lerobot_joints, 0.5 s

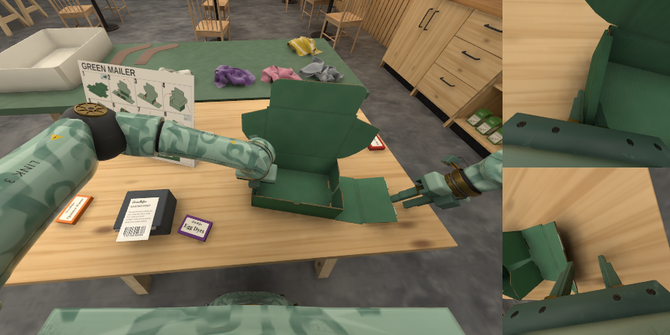R joints 96 86 -115 95 131 -62 22, 401 -452 37, 11 40 -91, -15 -90 -41, 44. L joints 90 8 -110 93 81 -79 109, 487 -21 21, 33 -5 -94, -17 -99 -1, 10. Torso joints 285. Base. Head 0 53. Camera 159 -1 531, 60 0 -80, 0 -100 0
{"right_j1.pos": 95.8, "right_j2.pos": 85.7, "right_j3.pos": -115.5, "right_j4.pos": 95.4, "right_j5.pos": 130.8, "right_j6.pos": -62.3, "right_j7.pos": 22.4, "right_grip.pos": 40, "left_j1.pos": 90.4, "left_j2.pos": 7.9, "left_j3.pos": -110.3, "left_j4.pos": 93.1, "left_j5.pos": 81.1, "left_j6.pos": -79.4, "left_j7.pos": 109.2, "left_grip.pos": 9, "t1.pos": 284.8, "forward.pos": 0.0, "left.pos": 0.0, "turn_left.pos": 0.0, "pan.pos": 0.0, "tilt.pos": 53.4}

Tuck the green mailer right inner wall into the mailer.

{"right_j1.pos": 96.7, "right_j2.pos": 90.6, "right_j3.pos": -109.9, "right_j4.pos": 102.2, "right_j5.pos": 141.6, "right_j6.pos": -61.5, "right_j7.pos": 18.4, "right_grip.pos": 41, "left_j1.pos": 89.1, "left_j2.pos": 7.5, "left_j3.pos": -111.1, "left_j4.pos": 92.3, "left_j5.pos": 78.3, "left_j6.pos": -78.6, "left_j7.pos": 110.2, "left_grip.pos": 8, "t1.pos": 284.0, "forward.pos": 0.0, "left.pos": 0.1, "turn_left.pos": 0.0, "pan.pos": -0.2, "tilt.pos": 53.3}
